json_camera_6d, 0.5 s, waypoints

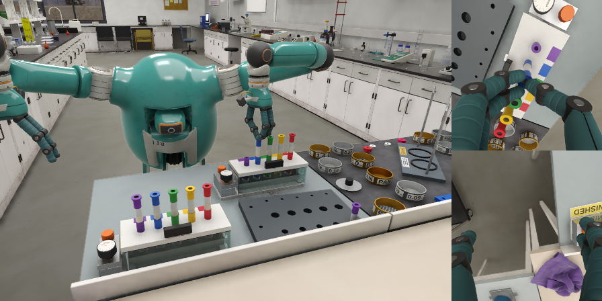R -457 12 668, 0 91 41, 99 -6 14, 126, tips 0 -75 146, 12 74 147, -12 74 147. L 100 -48 933, 3 93 37, -62 -27 74, 0, tips 0 7 142, 12 -10 145, -12 -10 145. Camera 527, 1 -91 -41
{"right": {"position": [-0.457, 0.012, 0.668], "rotation": [-0.150, -0.405, 0.902, 0.989, -0.060, 0.137], "gripper": 0.126, "thumb": [0.000, -0.075, 0.146], "index": [0.012, 0.074, 0.147], "middle": [-0.012, 0.074, 0.147]}, "left": {"position": [0.100, -0.048, 0.933], "rotation": [-0.783, 0.252, -0.569, -0.621, -0.270, 0.736], "gripper": 0.000, "thumb": [0.000, 0.007, 0.142], "index": [0.012, -0.010, 0.145], "middle": [-0.012, -0.010, 0.145]}}

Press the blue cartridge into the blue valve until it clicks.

{"right": {"position": [-0.457, 0.012, 0.668], "rotation": [-0.149, -0.405, 0.902, 0.989, -0.060, 0.137], "gripper": 0.126, "thumb": [0.000, -0.075, 0.146], "index": [0.012, 0.074, 0.147], "middle": [-0.012, 0.074, 0.147]}, "left": {"position": [0.101, -0.053, 0.930], "rotation": [-0.782, 0.254, -0.569, -0.622, -0.268, 0.735], "gripper": 0.011, "thumb": [0.000, 0.017, 0.144], "index": [0.012, -0.018, 0.146], "middle": [-0.012, -0.018, 0.146]}}
